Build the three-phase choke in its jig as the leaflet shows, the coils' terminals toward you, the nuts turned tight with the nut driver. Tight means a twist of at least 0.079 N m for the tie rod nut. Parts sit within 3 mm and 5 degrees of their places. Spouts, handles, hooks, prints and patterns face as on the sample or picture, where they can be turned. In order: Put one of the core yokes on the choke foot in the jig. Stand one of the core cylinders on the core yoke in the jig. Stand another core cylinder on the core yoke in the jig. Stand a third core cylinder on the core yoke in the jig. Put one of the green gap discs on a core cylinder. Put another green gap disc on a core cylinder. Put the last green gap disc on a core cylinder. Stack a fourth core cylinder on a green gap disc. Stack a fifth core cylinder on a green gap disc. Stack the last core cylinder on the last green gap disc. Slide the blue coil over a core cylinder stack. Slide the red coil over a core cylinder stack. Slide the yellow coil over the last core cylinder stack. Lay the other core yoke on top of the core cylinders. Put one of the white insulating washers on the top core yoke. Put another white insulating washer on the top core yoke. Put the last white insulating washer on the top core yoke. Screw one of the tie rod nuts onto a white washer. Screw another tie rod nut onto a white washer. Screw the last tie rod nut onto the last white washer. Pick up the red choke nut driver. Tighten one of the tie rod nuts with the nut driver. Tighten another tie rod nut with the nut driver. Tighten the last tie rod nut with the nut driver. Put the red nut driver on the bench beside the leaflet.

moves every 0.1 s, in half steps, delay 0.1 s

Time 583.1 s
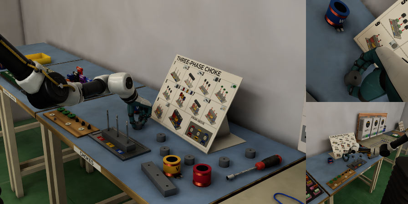C520 R483656617499600500563500578026t515526624i524567625m506566625r490540563l479540557e419593536

Rt501513497r500500497l500500498
Rr500500497l501501498
Ri499493498l501501498
Rt501514497r499501497l500501498
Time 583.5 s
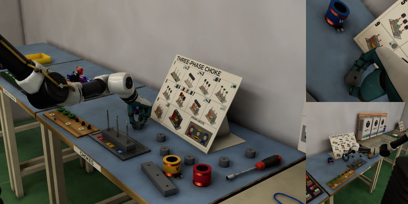C520 R483656617499600500563500578025t515526624i524566626m507566625r491540560l479540554e419593536

R497488499l500500498
R497472499t502515496i499493498l500501498
R497452497i499492498m499493498r500501499l500501499
R492436493
